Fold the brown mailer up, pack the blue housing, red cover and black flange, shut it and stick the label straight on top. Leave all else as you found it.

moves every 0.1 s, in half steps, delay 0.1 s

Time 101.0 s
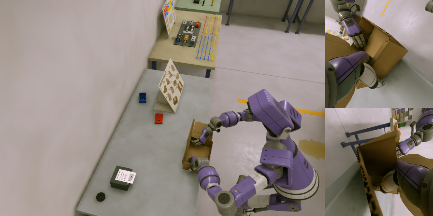C545 R570848512431570518475501403000t515540624i522553625m504552625r487551621e677813551 L556847457455589496470481406031t515470625i521422626m504426626r488432622e585778367

Lt500495500
Lt500495500
Lt500495500
L498500499506500497500t500495500
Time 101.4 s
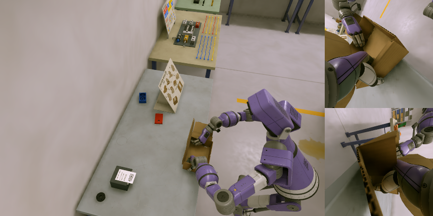C545 R570848512431570518475501403000t515540624i522553625m504552625r487551621e677813551 L556847457458591494470480407025t515464625i521422626m504426626r488430622e583777369

L499500497512500495500t500495500
L497500496514500496500t501493497i500505499m500504499r500501500
L498500499515500494500t502479490i500514497m500509497r500504499
L498498499516500495500t505468482i500521495m501513496r500506498
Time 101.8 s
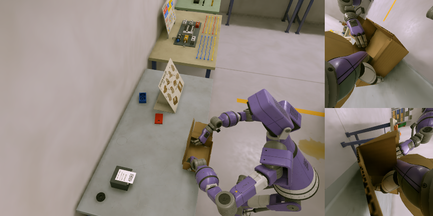C545 R570848512431570518475501403000t515540624i522553625m504552625r487551621e677813551 L556847456461592501470488405020t515460624i521425625m504427626r488430622e585777367

L500498500516500495500t505466480i499518495m501511496r500505499
L501498503516500495500t505472484i499512497m500508498r500504499
L500498504516500495500t504474486
L500498504516500495500r501505499
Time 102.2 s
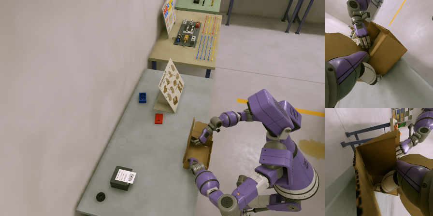C545 R570848512431570518475501403000t516540624i522554626m504552624r488550620e677813551 L556847456465593511470500405004t515453621i521434624m504433624r487433621e587777363

Rt500516494 L501498503516500495500t505474485
L501496503516500495500m501508497
L500496504516500495500r500506498
L500498504516500495500
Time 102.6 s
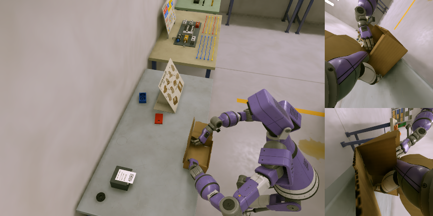C545 R570848512431570518475501403000t516540624i522554626m504552624r488550620e677813551 L556847456468592522470512405004t514452621i520434624m504433625r488432621e589778361

L501496503516500495500
L501494503513500498500
hold
hold
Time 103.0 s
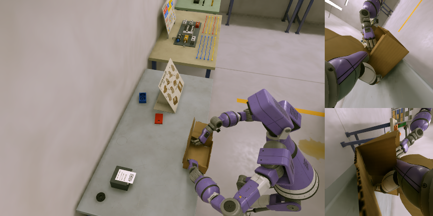C545 R570848512431570518475501403000t515540624i522554626m504552624r488550620e677813551 L555847456469591527471518406004t514454622i520435624m505434624r487432621e591780359

Lt506476487i500507498m500506497
L503496504t505482491i500504499m499504498
L504500505503502511500t504486494i500501500m499503499r500505498
L508502507499502522500t504488495i500499500m500502499
